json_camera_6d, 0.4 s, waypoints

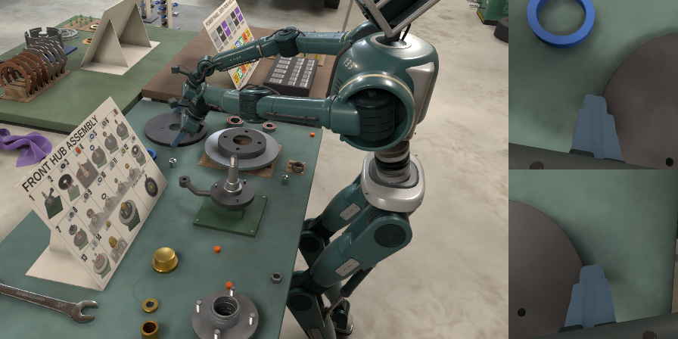R -287 -218 1729, -57 70 42, -11 -58 81, 0. L -263 -87 1539, -57 72 40, -12 -55 82, 0. Base. Camera 845, 6 -82 -57
{"right": {"position": [-0.287, -0.218, 1.729], "rotation": [-0.815, -0.413, -0.408, -0.112, -0.577, 0.809], "gripper": 0.000}, "left": {"position": [-0.263, -0.087, 1.539], "rotation": [-0.815, -0.421, -0.398, -0.116, -0.554, 0.824], "gripper": 0.000}, "base": [0.000, 0.000, 0.000]}

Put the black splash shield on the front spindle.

{"right": {"position": [-0.287, -0.220, 1.718], "rotation": [-0.815, -0.408, -0.411, -0.126, -0.568, 0.813], "gripper": 0.000}, "left": {"position": [-0.262, -0.096, 1.539], "rotation": [-0.815, -0.421, -0.398, -0.108, -0.565, 0.818], "gripper": 0.000}, "base": [0.000, 0.000, 0.000]}
